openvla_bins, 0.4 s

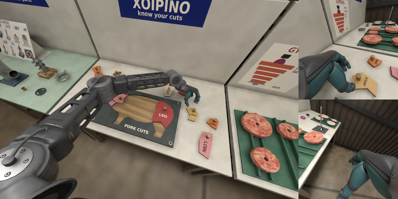R 420 388 212, 1 41 91, 85 47 -22, 96, tips 15 -12 123, 21 106 124, 4 106 125, -13 107 122. L 264 21 696, 20 85 48, -90 36 -26, 46, tips 15 -16 124, 24 -77 126, 6 -77 125, -10 -40 66. Base. Head 43 55. Camera 644, 0 -58 -82

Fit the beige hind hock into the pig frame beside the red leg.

128 128 128 128 128 128 255 128 128 128 128 128 128 128 128 128 128 128 128 133 141 131 128 128 128 96 128 123 128 128 132 128 128 133 128 128 128 128 128 128 128 128 128
